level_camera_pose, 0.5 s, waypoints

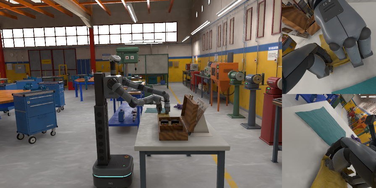R 202 613 2472, 13 99 0, 15 -2 99, 7, tips 18 39 120, 25 63 123, 6 62 121, -13 41 64. L 291 614 2467, 1 100 -1, -4 1 100, 6, tips 18 -39 120, 25 -61 122, 6 -62 122, -13 -41 64. Base. Camera 1429, 0 15 99, 100 3 0
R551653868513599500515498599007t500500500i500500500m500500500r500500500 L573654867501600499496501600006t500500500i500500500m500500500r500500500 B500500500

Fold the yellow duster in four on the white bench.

R551653868513599500515498599000t501506499i500494500m500495500r500500495 L573654867501600499496501600005t500501502i500503502m500502502r500500494
